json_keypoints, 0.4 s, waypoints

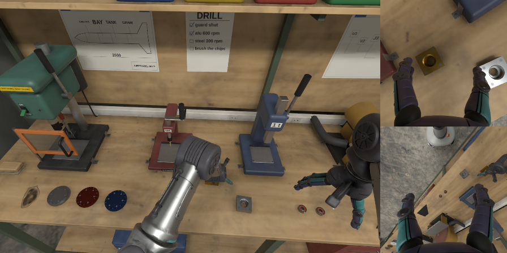R 325 17 461, 0 0 -100, 0 100 0, 83, tips 0 -50 96, 8 49 97, -8 49 97. L 420 305 97, 49 19 -85, 15 -98 -13, 83, tips 0 50 96, 8 -49 97, -8 -49 97. Camera 35 61 813, 47 53 -70, 75 -66 0
{"right": {"points": [325.2, 16.9, 580.9, 325.4, -34.6, 460.9, 325.3, 68.6, 460.9], "thumb": [0.0, -49.8, 96.1], "index": [7.6, 49.0, 96.9], "middle": [-7.6, 49.0, 96.9]}, "left": {"points": [360.9, 282.8, 199.1, 427.4, 254.4, 90.3, 411.9, 355.6, 103.3], "thumb": [0.0, 50.0, 96.0], "index": [7.6, -49.4, 96.7], "middle": [-7.6, -49.4, 96.7]}}

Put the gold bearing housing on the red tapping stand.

{"right": {"points": [325.0, 17.0, 580.9, 325.2, -34.7, 460.9, 325.1, 68.5, 460.9]}, "left": {"points": [337.0, 260.2, 147.6, 433.6, 253.3, 59.9, 390.9, 347.0, 66.2]}}
